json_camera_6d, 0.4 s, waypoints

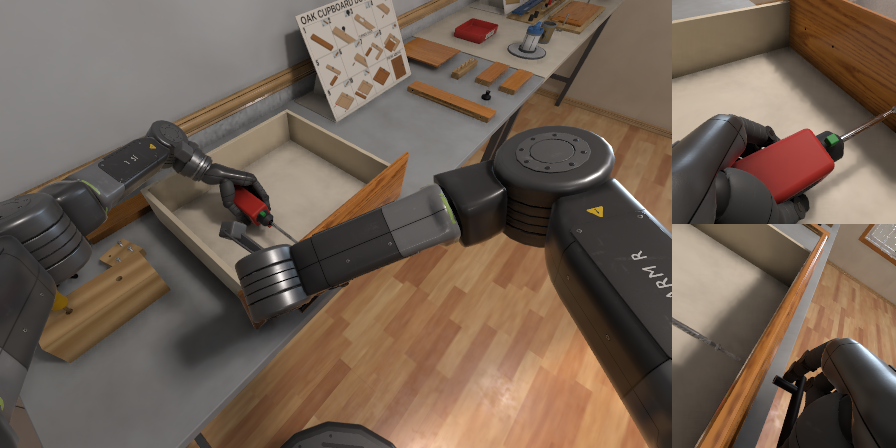R -31 98 579, -10 53 84, 66 -60 46, 58, tips 16 -6 125, 16 90 126, 7 45 63, -10 43 56, -22 41 51. L -185 -15 717, 29 91 30, -82 39 -41, 15, tips 21 -32 123, 24 -75 126, 5 -50 112, -10 -38 102, -21 -41 100. Base. Head 5 48. Camera 583, 0 -64 -77
{"right": {"position": [-0.031, 0.098, 0.579], "rotation": [-0.748, -0.596, 0.293, 0.657, -0.600, 0.456], "gripper": 0.058, "thumb": [0.016, -0.006, 0.125], "index": [0.016, 0.090, 0.126], "middle": [0.007, 0.045, 0.063], "ring": [-0.010, 0.043, 0.056], "little": [-0.022, 0.041, 0.051]}, "left": {"position": [-0.185, -0.015, 0.717], "rotation": [0.487, 0.127, -0.864, -0.825, 0.393, -0.407], "gripper": 0.015, "thumb": [0.021, -0.032, 0.123], "index": [0.024, -0.075, 0.126], "middle": [0.005, -0.050, 0.112], "ring": [-0.010, -0.038, 0.102], "little": [-0.021, -0.041, 0.100]}, "base": [0.000, 0.000, 0.000], "head": [0.087, 0.838]}

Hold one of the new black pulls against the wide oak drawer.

{"right": {"position": [-0.034, 0.095, 0.581], "rotation": [-0.746, -0.599, 0.290, 0.658, -0.600, 0.454], "gripper": 0.043, "thumb": [0.017, 0.017, 0.128], "index": [0.017, 0.068, 0.126], "middle": [0.007, 0.045, 0.063], "ring": [-0.010, 0.043, 0.056], "little": [-0.021, 0.041, 0.052]}, "left": {"position": [-0.184, -0.015, 0.717], "rotation": [0.487, 0.128, -0.864, -0.824, 0.396, -0.405], "gripper": 0.001, "thumb": [0.019, -0.056, 0.114], "index": [0.023, -0.063, 0.125], "middle": [0.005, -0.043, 0.107], "ring": [-0.010, -0.032, 0.095], "little": [-0.020, -0.039, 0.099]}, "base": [0.000, 0.000, -0.001], "head": [0.086, 0.838]}
